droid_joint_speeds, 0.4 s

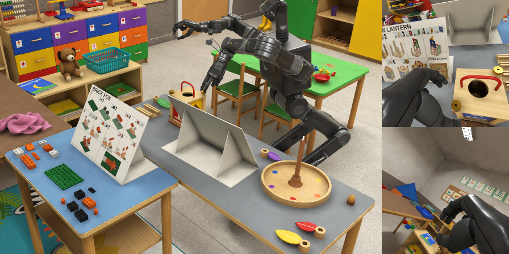R joints 138 85 -110 137 21 -70 79, 514 -375 1070, 73 -22 -64, 61 -19 77, 26, tips 15 26 124, 24 67 126, 6 67 126, -10 41 66, -21 40 60. L joints 136 23 -109 117 82 -88 153, 488 62 950, 26 -29 -92, -59 -80 9, 78, tips 15 0 125, 23 -92 126, 6 -94 126, -10 -40 66, -22 -39 60. Torso joints 171. Base. Camera 1139 1836 1812, -27 -82 -51, -95 30 2

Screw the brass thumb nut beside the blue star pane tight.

[0.00, 0.00, 0.00, 0.00, 0.00, 0.00, 0.00, 0.73, 0.000, 0.000, 0.000, 0.000, 0.000, 0.000, 0.000, 0.000, 0.000, 0.000, 0.000, 0.000, 0.000, 0.000, 0.000, -0.10, -0.42, -0.01, -0.66, 0.56, -0.46, 0.07, 0.45, 0.000, -0.030, 0.000, 0.000, 0.025, 0.000, 0.000, 0.029, 0.000, 0.000, 0.000, 0.000, 0.000, 0.000, 0.000, 0.000, 0.000, 0.000, 0.000]
